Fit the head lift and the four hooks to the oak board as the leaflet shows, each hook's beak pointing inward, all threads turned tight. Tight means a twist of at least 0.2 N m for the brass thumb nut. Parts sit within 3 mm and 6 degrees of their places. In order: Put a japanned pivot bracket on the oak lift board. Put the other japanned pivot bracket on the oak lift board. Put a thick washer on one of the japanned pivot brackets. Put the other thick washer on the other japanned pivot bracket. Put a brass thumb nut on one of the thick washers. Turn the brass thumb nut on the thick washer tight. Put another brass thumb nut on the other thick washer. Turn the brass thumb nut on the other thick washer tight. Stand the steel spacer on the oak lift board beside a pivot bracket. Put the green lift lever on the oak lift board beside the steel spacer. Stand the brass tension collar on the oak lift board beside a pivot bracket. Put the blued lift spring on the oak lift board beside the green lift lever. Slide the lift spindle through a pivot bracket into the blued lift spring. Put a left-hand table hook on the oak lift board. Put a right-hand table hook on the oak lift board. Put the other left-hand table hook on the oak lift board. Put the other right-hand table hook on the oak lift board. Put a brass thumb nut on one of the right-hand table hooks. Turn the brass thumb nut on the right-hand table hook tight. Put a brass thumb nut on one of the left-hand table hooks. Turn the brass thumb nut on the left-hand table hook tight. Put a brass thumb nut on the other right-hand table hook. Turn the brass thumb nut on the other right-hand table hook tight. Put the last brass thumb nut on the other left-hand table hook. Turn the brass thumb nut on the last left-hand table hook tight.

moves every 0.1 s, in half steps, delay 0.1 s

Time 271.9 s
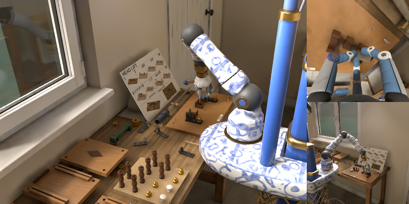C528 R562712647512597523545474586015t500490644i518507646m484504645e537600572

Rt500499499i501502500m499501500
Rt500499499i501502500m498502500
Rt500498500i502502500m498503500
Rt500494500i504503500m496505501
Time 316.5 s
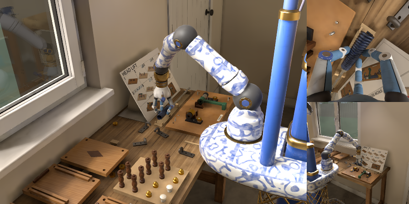C528 R506713613500600500411500546029t500470647i515511644m485511644e529598556

R597464526
R611468530t500522491i498485496m502485496
R615472531e548474517
R611476530
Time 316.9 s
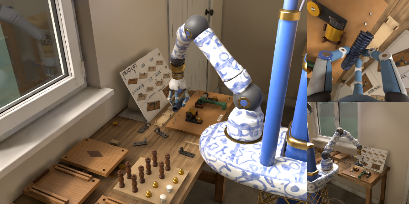C528 R528706619500600500411500546029t500469647i515511644m485511644e540589559

R593484524
R574492519
R544500512
R521506506
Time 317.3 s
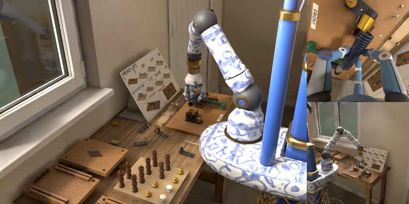C528 R546703624500600500411500546029t500469647i515511644m485511644e549586563

R507504502
hold
hold
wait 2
R500500500
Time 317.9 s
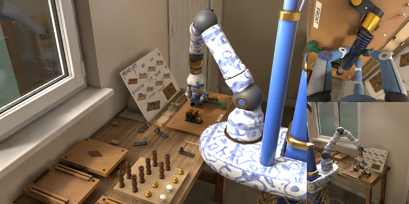C528 R548704625500600500411500546029t500469647i515511644m485511644e549586564

R498504501502500499500
R498506501
R498506501502500499500
R498506501
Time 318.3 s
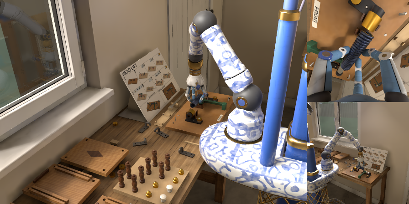C528 R548705625501600500411500546029t500469647i515511644m485511644e549587565

R500508500t500523490i499486496m501486496
R500510500
R500510500
R500508500
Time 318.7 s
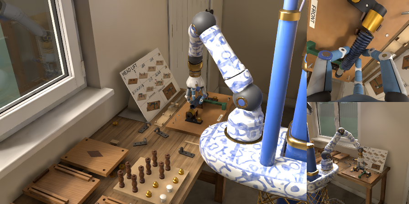C528 R547708625501600501411501546029t500469647i515511644m485511644e548588566

R500508500
R500508500
R500510500
R502510499
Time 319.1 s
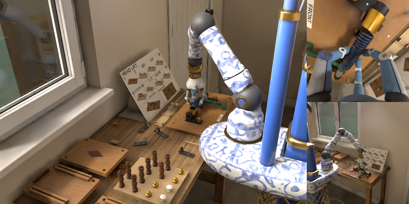C528 R547710625501600501411500546029t500469647i515511644m485511644e547589567

R502508499
R500508500
R500510500
R500510500
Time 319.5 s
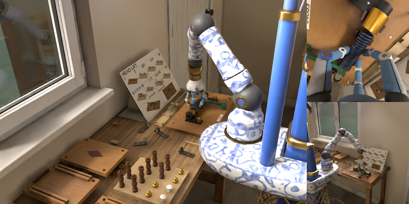C528 R548713625501600501411501546029t500469647i515511644m485511644e547590568

R500508500
R500506500
R500504500
hold
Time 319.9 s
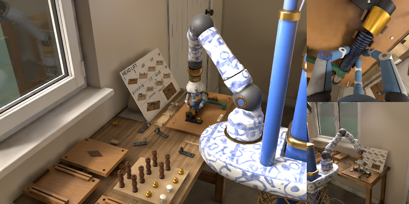C528 R547715625501600501411501546029t500469647i515511644m485511644e546591569

R500498500
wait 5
R502500499t500513495i498494498m502494498
R503500497t500501500i500499500m500499500
Rt500499500i501500500m499500500
Rt500499500i502500500m498500500
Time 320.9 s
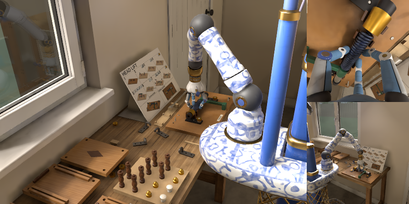C528 R548714625501600501411500546031t500468647i515512644m485512644e547591569

Rt500498500i503500500m497500500
Rt500498500i503500500m497500500
Rt500497499i504501500m496501500
Rt500499500i504501500m496501500
Rt500501500
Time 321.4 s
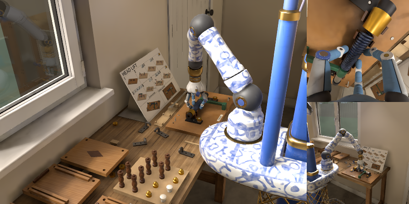C528 R548715625501600501411501546038t500465647i519513644m481513644e547591569

Rt500502500i501500500m499500500
hold
Rt500501500
Rm501499500
hold
R500498500
